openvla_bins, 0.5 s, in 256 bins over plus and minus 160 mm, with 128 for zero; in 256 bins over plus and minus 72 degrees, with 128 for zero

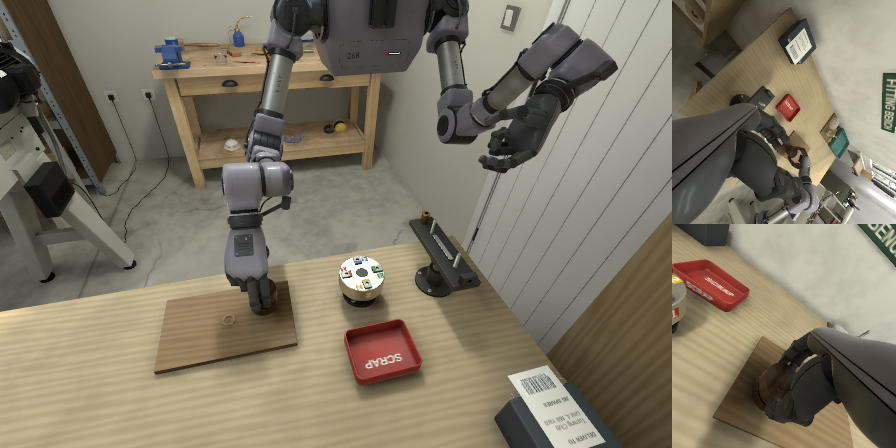R -151 135 670, -1 76 65, 16 64 -75, 50, tips 15 14 124, 23 79 125, 5 79 125, -12 42 56, -28 40 51. L 268 -144 563, -96 17 -22, -9 -95 -31, 50, tips 15 -14 124, 23 -79 125, 5 -79 126, -11 -40 66, -27 -38 59. Base. Camera 600, 2 -76 -65

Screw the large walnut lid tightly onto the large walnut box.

127 130 130 128 115 117 94 127 128 129 128 128 128 128 128 128 128 129 127 128 128 128 128 128 128 128 128 128 132 128 128 128 128 128 128 128 128 128 128 128 128 128 128 128 128 128 128
